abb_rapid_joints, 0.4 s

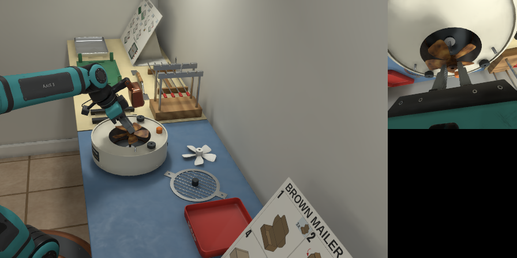R joints -63 -27 130 -27 55 55, 319 321 121, 51 18 -84, -33 94 0, 25. Camera 504 -802 837, 2 85 -53, 100 2 8
MoveAbsJ [-62.8,-26.9,130.0,-26.7,55.2,54.5], vmax, fine, tool0;
g_MoveTo 24.8;

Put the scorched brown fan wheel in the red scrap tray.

MoveAbsJ [-46.1,-28.6,128.9,-20.2,52.6,38.9], vmax, fine, tool0;
g_MoveTo 14.9;
